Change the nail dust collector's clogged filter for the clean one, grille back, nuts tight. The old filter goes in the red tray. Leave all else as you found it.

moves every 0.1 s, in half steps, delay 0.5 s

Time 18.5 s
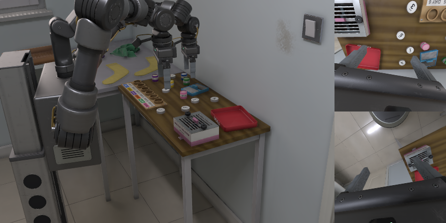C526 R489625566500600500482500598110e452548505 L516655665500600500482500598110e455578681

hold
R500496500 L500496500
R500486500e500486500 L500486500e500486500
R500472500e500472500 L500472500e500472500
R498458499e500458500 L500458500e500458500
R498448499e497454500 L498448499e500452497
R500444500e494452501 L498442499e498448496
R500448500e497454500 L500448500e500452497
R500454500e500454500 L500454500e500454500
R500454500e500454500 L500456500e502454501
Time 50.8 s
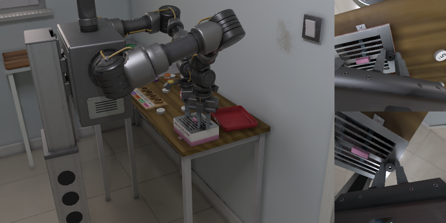C526 R525690599500600499591500458023e540580555 L511690631499600500502500600024e495597684

R500500500502502501500
R498500499502522501500 L503500500501520498500
R498500499500562500500 L503500500500562497500
R498500499500598500500 L503498500498598499500
R499500502500616500500e507520490 L502498501500616500500e504482495
R500500500500618500500 L500500500500618500500
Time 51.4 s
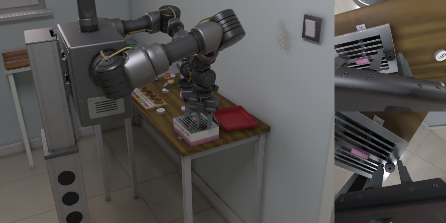C526 R526690599500600499591500459034e540579555 L511690631499600500502500600035e495597684

R500500500498618499500 L500500500500618500500
R500500500500618500500 L498500499500618500500e502484494
R500500500500618500500 L500500500500618500500
R500500500500618500500e505518494 L500500500500618500500
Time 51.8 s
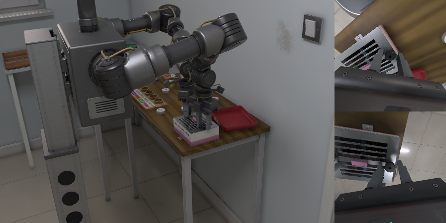C526 R526690599500600500564500423034e541582553 L511690631500600500545500589035e495597684

R500500500500618500500 L501500498500620500500
R500500500500620500500 L500498500500620500500e502480491
R500498500500618500500 L500498500500618500500
R498500499499618502500 L500498500500618500500
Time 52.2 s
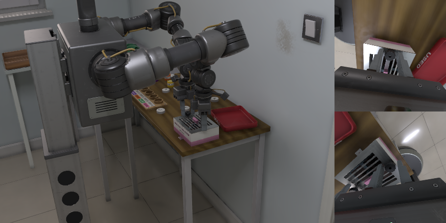C526 R526690599500600500490500401034e543586551 L511690631500600500595500530035e496594683

R500500500500618500500e504518495 L498500499500618500500e502482491
R500502500500618500500 L500500500500618500500
R500500500498618499500 L500500500500618500500
R497500500500618500500 L500500500500618500500e500480493
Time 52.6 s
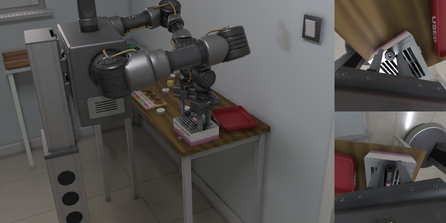C526 R526690599500600500422500438034e544590549 L511690631500600500588500453035e496590681

R500500500500618500500e504514495 L500500500500618500500
R500498500500598500500e501498498 L500500500500598500500
R500500500500556500500 L500500500500556500500
R498500499500520500500
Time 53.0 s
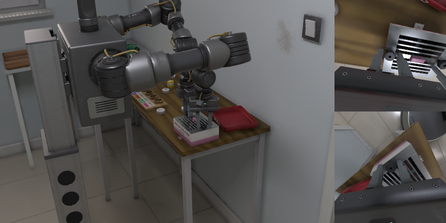C526 R526690599500600500401500512034e545594547 L511689631500600500528500404035e497587680

R500498500
hold
R500500500500500500486 L498500499500500500486
hold
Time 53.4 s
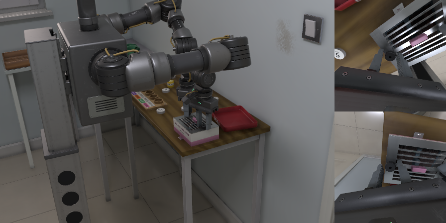C526 R526690599500600500433500574034e545597547 L511690631500600500459500409035e497583677

hold
hold
R500500500500494500500 L500498500500496500500
R500500500500460500500 L500498500500460500500
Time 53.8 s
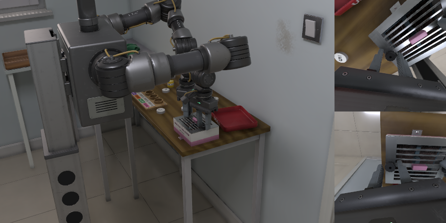C526 R526689599500600500436500577034e545597547 L511690631500600500456500410035e497583677

R500500500500418500500 L500498500500418500500
R500500500500390500500e496478505 L500498500500390500500
R500500500500384500500 L500498500500384500500e498516509
R500498500500382500500 L500498500500382500500
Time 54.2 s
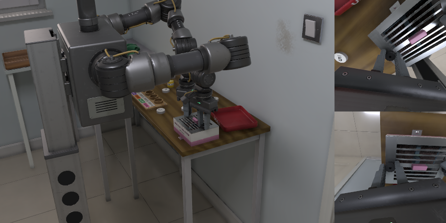C526 R526689599500600500436500577024e545597547 L511690631500600500456500410024e497583677

R500498500500382500500 L500496500500382500500
R500498500500380500500 L500496500500380500500e497510510
R500498500500382500500 L501496498500382500500
R500498500500382500500e493474510 L501496498500382500500
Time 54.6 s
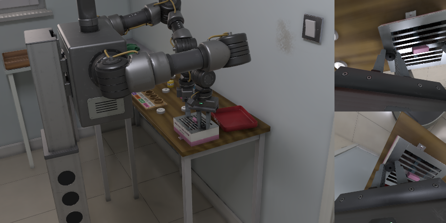C526 R526689599500600500405500532024e545595547 L511690631500600500508500400024e497586679

R500498500500382500500 L501496498500382500500
R500496500500382500500 L501496498500382500500
R500496500500382500500 L501494498500382500500e498510506
R500496500500380500500e490474513 L501494498500380500500
